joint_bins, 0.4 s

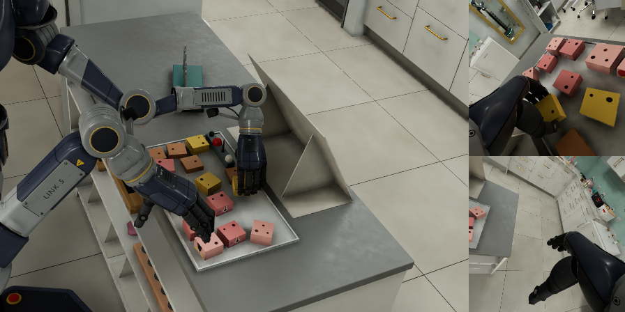R joints 71 90 -47 97 80 -98 20, 469 -364 360, 0 0 -100, 100 0 0, 96, tips 15 -12 123, 21 106 124, 4 106 125, -13 107 122, -28 104 102. L joints -12 66 49 35 -7 -96 -98, 624 109 52, 0 0 -100, -8 100 0, 47, tips 16 -16 124, 21 -78 125, 4 -78 125, -13 -77 122, -28 -74 109. Torso joints 612. Base. Camera 505 -1142 1151, 6 78 -63, 100 0 9

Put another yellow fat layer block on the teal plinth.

128 128 128 128 128 128 128 255 128 128 128 128 128 128 128 128 128 128 128 128 128 128 128 123 119 141 201 122 93 146 85 128 132 129 128 126 128 128 126 128 128 128 128 128 128 128 128 128 128 128
